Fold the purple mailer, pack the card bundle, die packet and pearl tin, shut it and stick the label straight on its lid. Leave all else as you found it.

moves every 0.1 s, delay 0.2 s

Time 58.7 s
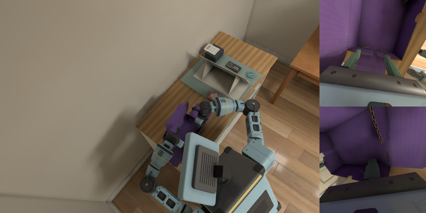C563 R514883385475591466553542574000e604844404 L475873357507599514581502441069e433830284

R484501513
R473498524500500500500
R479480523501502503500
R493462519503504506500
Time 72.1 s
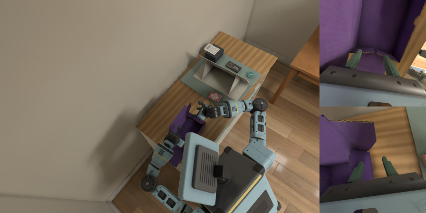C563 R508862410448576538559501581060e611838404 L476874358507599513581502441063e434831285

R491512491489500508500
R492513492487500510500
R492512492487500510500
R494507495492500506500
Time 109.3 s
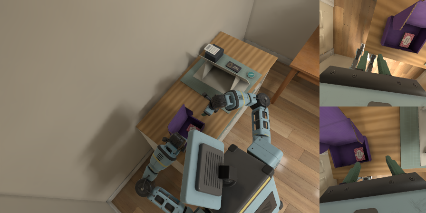C563 R527829400471594520558500581074e609816402 L481829333499600501559500581028e434801278

R500495500500500499500e499494496 L499493500499500499500e504495498
R500501500e497502498 L499500501e503503500
hold
hold
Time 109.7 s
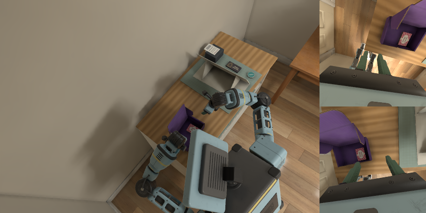C563 R527826400472594520558500581074e609813400 L481826333500600500559500581028e436799277

hold
hold
B500499501
B499494505
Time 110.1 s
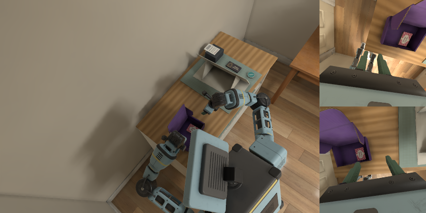C563 R527826400472594520558500581074e608813400 L481826333500600500559500581028e436799278

B497486511
B496478516
B495472519
B495470521
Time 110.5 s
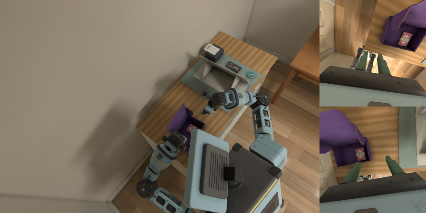C563 R527826401472594519556500583074e609813404 L482826334500600500557500582028e440799277

R500500501 B495472520
L499500499 B496476518
B497483513
B498491507
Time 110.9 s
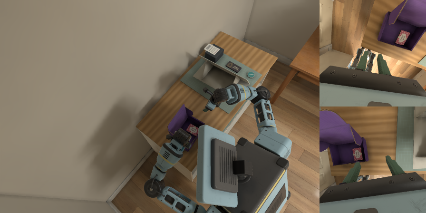C563 R530826407470594517551500586074e611813414 L489826337500600500552500586028e450799277

hold
B500500500
B500499501
B499497502
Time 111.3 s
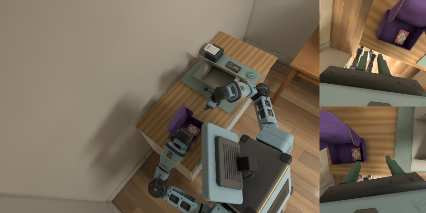C563 R530826408470594517549500587074e611813416 L491826337500600500550500587028e452799277

B499496503
B499495504
B499494504
B499493505
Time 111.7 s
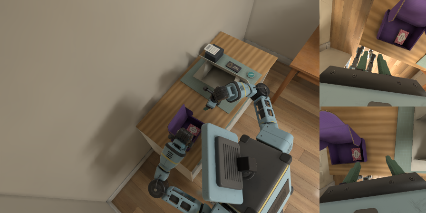C563 R530826409470594517549500587074e611813418 L492826337500600500549500587028e453799277

B499492506
B498492506
B498492506
B498491506
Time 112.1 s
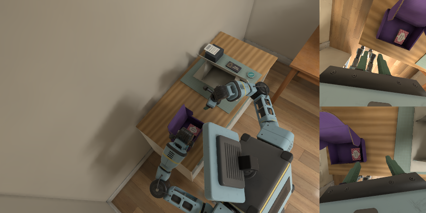C563 R530826410470594516547500588074e611813420 L493826338500600500548500588028e456799277

B498490507
B498490507
B498490507
B498490508
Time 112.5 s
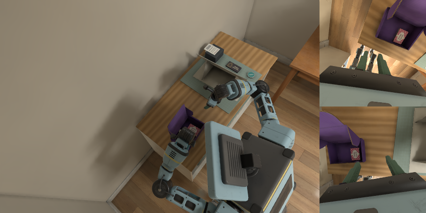C563 R531826412469594515545500589074e611813424 L496826339500600500546500589028e459799277

B498490508
B498490508
B498490507
B499490507
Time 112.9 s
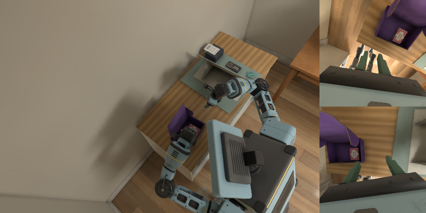C563 R531826413469594515543500590074e612813427 L497826339500600500544500590028e463799277

B499490507
B498491507
B498492506
B498492505
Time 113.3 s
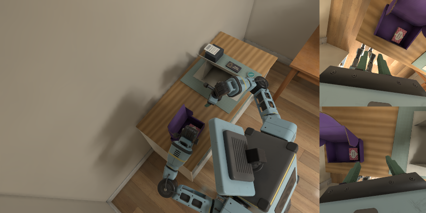C563 R532826415469594514541500591074e612813431 L499826341500600500542500591028e466799277

B499492505
B499493505
B499495504
B499496504
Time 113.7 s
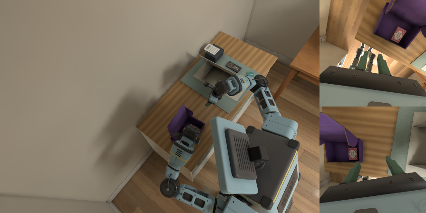C563 R532826417468594513540500592074e612813434 L501826342500600500540500592028e469799278

B499496503
hold
B500498501
hold
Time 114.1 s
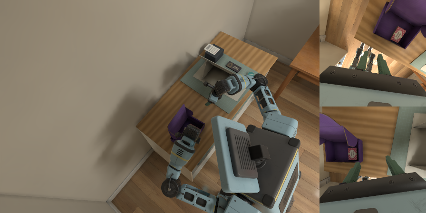C563 R532826417468594513539500592074e612813435 L502826342500600500540500592028e470799278

hold
hold
B500499501
hold
B499498501
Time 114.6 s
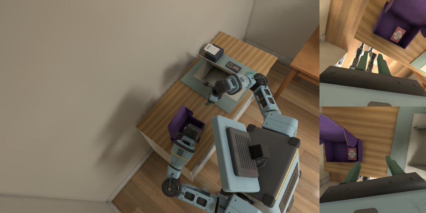C563 R532826417468594513539500592074e612813435 L502826342500600500539500592028e471799278

B499498501
B499498502
B500498502
B500497502
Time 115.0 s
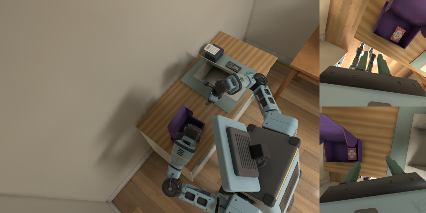C563 R532826418468594513538500592074e612813436 L503826342500600500539500592028e471799278

B499497502
B499497503
B499496503
B499496503
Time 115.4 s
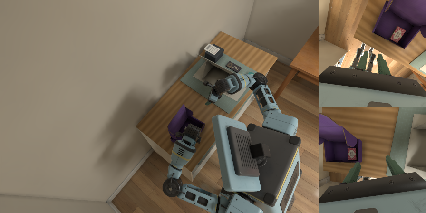C563 R532826418468594513538500593074e612813437 L503826343500600500538500592028e472799278

B500496503
B500496503
B499495503
B499495503
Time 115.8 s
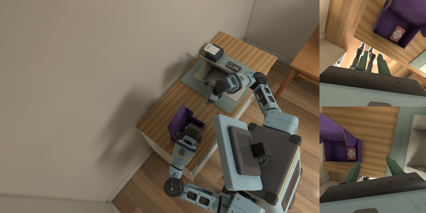C563 R532826419468594513537500593074e611813438 L504826343500600500537500593028e474799278

B499495503
B499495504
B499495504
B499495504
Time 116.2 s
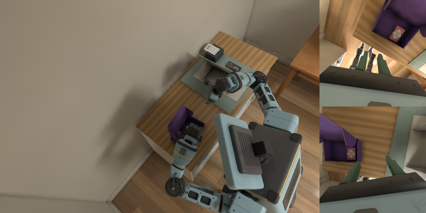C563 R533826420468594512536500593074e612813440 L505826344500600500537500593028e476799278

B499495504
B499495504
B499495504
B499495503
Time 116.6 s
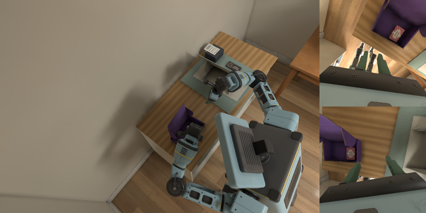C563 R533826421468594512535500594074e611813442 L506826344500600500535500594028e477799278

B499495503
B499495504
B499495504
B499495504
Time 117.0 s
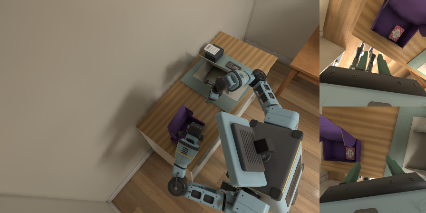C563 R533826422468594511534500594074e611813444 L507826345500600500534500594028e479799279

B499495503
B499495503
B499495503
B499496504
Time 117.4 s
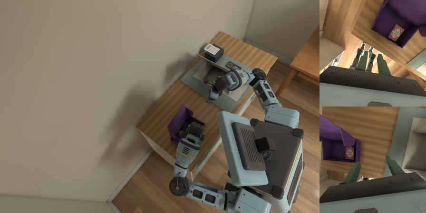C563 R533826423467594511533500595074e611813446 L508826345500600500533500594028e481799279

B499496503
B499496503
B500497503
B500497502
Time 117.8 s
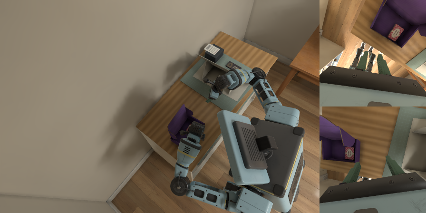C563 R533826423467594511532500595074e611813447 L509826346500600500532500595028e482799279

B499497502
B499497502
B500497502
hold
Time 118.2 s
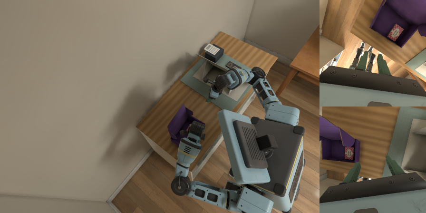C563 R533826424467594511531500595074e611813448 L509826346500600500532500595028e483799280

B500499501
B499499501
hold
B500499501
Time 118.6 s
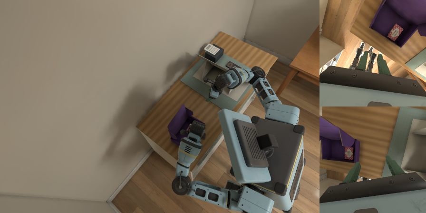C563 R533826424467594510531500595074e611813449 L509826347500600500531500595028e484799280

hold
B499496502
B498489507
B497481514
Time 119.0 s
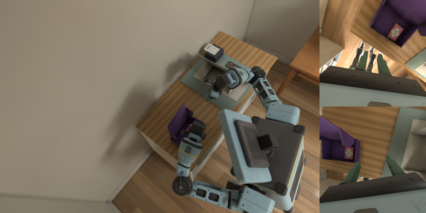C563 R533826424467594510530500595074e611813449 L510826347500600500531500595028e484799280

B495476518
B495474519
B496476517
B497483512
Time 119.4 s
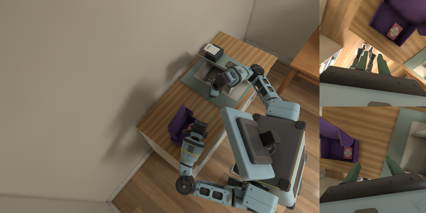C563 R534826428467594509526500597074e610813457 L514826349500600500527500596028e492799282

B498492506
hold
hold
hold
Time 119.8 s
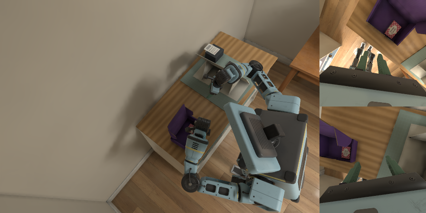C563 R534826431466594508523500597074e609813461 L517826352500600500524500597028e496799283

hold
hold
hold
hold
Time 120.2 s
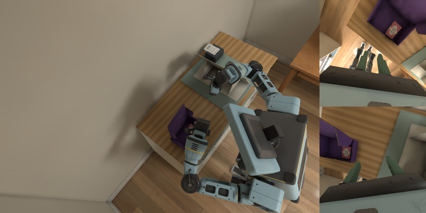C563 R534826431467594508523500597074e609813461 L516826351500600500524500597028e496799283

R512490517500503505500e529487506 L489509498504515501540e496495483
R524480534500506510500e555481508 L478519497508529503540e493493466
R529475539500507512500 L474522496510534504540e494503464
R528476538500506512500 L474521496510534503540
